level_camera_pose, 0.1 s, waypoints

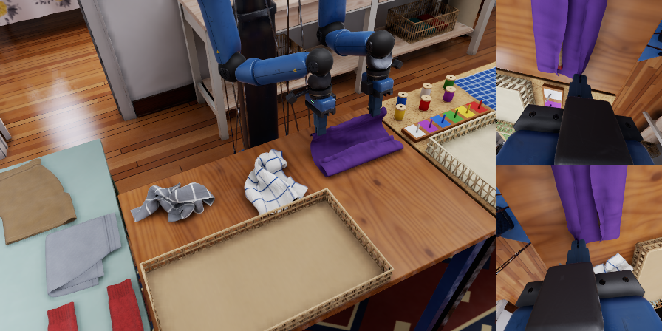R 168 784 945, 5 99 -12, 40 -13 -91, 2. L 352 784 1024, 5 99 -12, -39 13 91, 2. Base. Camera 872, -5 70 72, 100 7 0
R542696486505599488540487409002 L588696506505599488461513591002 B500500500

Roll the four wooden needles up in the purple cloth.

R546693476505599487540486409000 L592693496505599488461513591000 B500499500
